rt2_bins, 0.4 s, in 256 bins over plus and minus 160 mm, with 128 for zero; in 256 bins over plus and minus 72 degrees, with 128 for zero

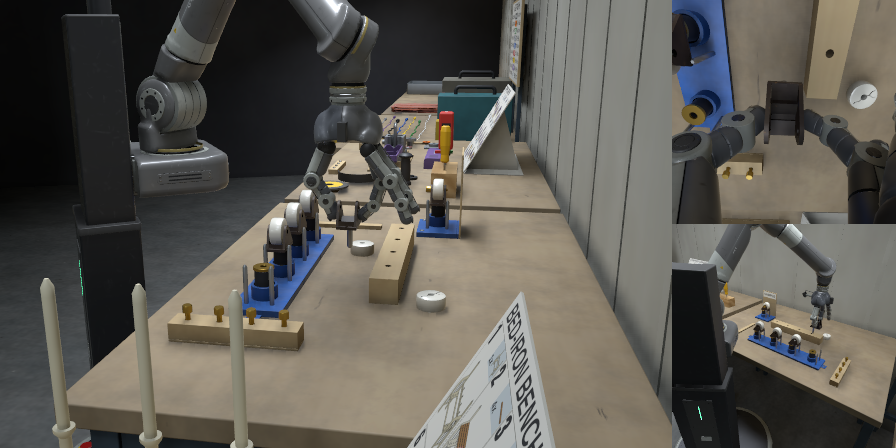R 257 -509 161, 0 -1 -100, 84 -55 1, 28, tips 0 -27 175, 30 106 171, 0 24 178, -30 100 174. Base. Camera -206 -1559 443, 37 89 -26, 92 -39 -1

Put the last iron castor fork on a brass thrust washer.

0 44 138 130 128 128 128 234 128 128 128 128 128 128 128 128 128 128 125 129 128 128 128
